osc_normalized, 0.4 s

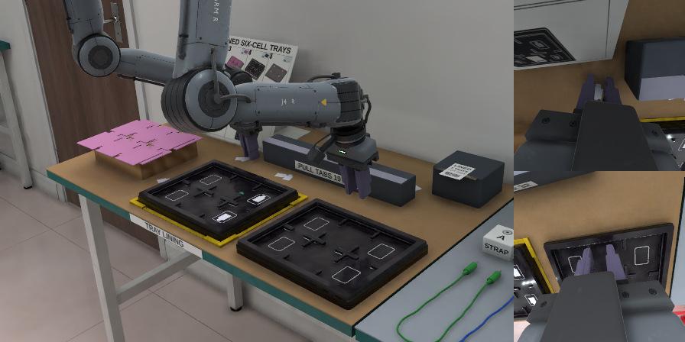R 266 -340 100, 21 0 -98, 0 -100 0, 24. L 399 115 14, 13 -4 -99, -25 -97 0, 19. Base. Camera -727 -1087 732, 62 66 -42, 70 -71 -7

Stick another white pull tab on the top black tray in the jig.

[0.000, 0.000, 0.000, 0.000, 0.000, 0.000, 0.48, 0.004, 0.023, 0.000, 0.000, 0.000, 0.000, 0.65, 0.000, 0.000, 0.000]
